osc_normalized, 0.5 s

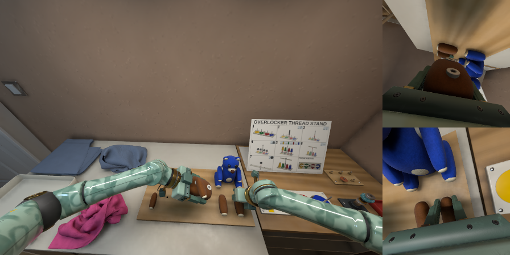R 415 -200 39, 34 16 -93, -1 -99 -17, 28. L 391 -28 144, 0 -82 -57, 100 0 -1, 74. Base. Camera 142 4 658, 79 4 -62, 5 -100 0

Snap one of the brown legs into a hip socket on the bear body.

[-0.019, 0.033, 0.248, 0.066, 0.002, 0.000, 1.00, 0.000, 0.000, 0.000, 0.000, 0.000, 0.000, -0.18, 0.000, 0.000, 0.000]
